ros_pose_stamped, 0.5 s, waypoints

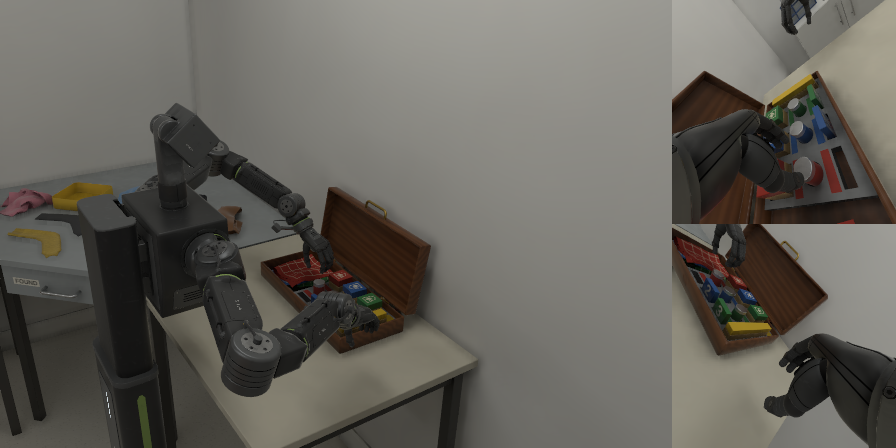R 371 -316 147, 19 9 -98, 89 41 21, 43, tips 12 12 104, 18 67 105, 3 68 105, -11 68 102, -24 69 92. L 489 68 121, 3 -6 -100, -29 95 -7, 43, tips 13 -12 104, 17 -66 106, 4 -67 105, -11 -67 102, -24 -69 92. Base. Camera -394 -1358 1048, 50 75 -42, 84 -55 2
right_pose: {position: {x: 0.3712, y: -0.3159, z: 0.1473}, orientation: {x: 0.536, y: 0.838, z: 0.088, w: 0.057}}
right_gripper: {position: 0.0434}
right_thumb: {thumb_x: 0.0122, thumb_y: 0.0117, thumb_z: 0.1043}
right_index: {index_x: 0.0175, index_y: 0.0674, index_z: 0.1053}
right_middle: {middle_x: 0.0031, middle_y: 0.0679, middle_z: 0.1050}
right_ring: {ring_x: -0.0108, ring_y: 0.0679, ring_z: 0.1022}
right_little: {little_x: -0.0235, little_y: 0.0693, little_z: 0.0915}
left_pose: {position: {x: 0.4890, y: 0.0682, z: 0.1207}, orientation: {x: -0.149, y: 0.988, z: -0.033, w: 0.008}}
left_gripper: {position: 0.0426}
left_thumb: {thumb_x: 0.0127, thumb_y: -0.0116, thumb_z: 0.1044}
left_index: {index_x: 0.0172, index_y: -0.0664, index_z: 0.1055}
left_middle: {middle_x: 0.0037, middle_y: -0.0673, middle_z: 0.1051}
left_ring: {ring_x: -0.0105, ring_y: -0.0671, ring_z: 0.1021}
left_little: {little_x: -0.0236, little_y: -0.0693, little_z: 0.0920}
base: {forward: 0.0000, left: 0.0000, turn_left: 0.000}

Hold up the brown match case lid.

right_pose: {position: {x: 0.3716, y: -0.3155, z: 0.1539}, orientation: {x: 0.536, y: 0.838, z: 0.088, w: 0.057}}
right_gripper: {position: 0.0437}
right_thumb: {thumb_x: 0.0124, thumb_y: 0.0120, thumb_z: 0.1043}
right_index: {index_x: 0.0175, index_y: 0.0672, index_z: 0.1053}
right_middle: {middle_x: 0.0032, middle_y: 0.0680, middle_z: 0.1050}
right_ring: {ring_x: -0.0107, ring_y: 0.0674, ring_z: 0.1023}
left_pose: {position: {x: 0.4885, y: 0.0680, z: 0.1282}, orientation: {x: -0.153, y: 0.988, z: -0.033, w: 0.005}}
left_gripper: {position: 0.0424}
left_thumb: {thumb_x: 0.0126, thumb_y: -0.0119, thumb_z: 0.1044}
left_index: {index_x: 0.0172, index_y: -0.0662, index_z: 0.1055}
left_middle: {middle_x: 0.0037, middle_y: -0.0674, middle_z: 0.1051}
left_ring: {ring_x: -0.0105, ring_y: -0.0678, ring_z: 0.1021}
left_little: {little_x: -0.0234, little_y: -0.0694, little_z: 0.0920}
base: {forward: 0.0000, left: -0.0001, turn_left: 0.000}
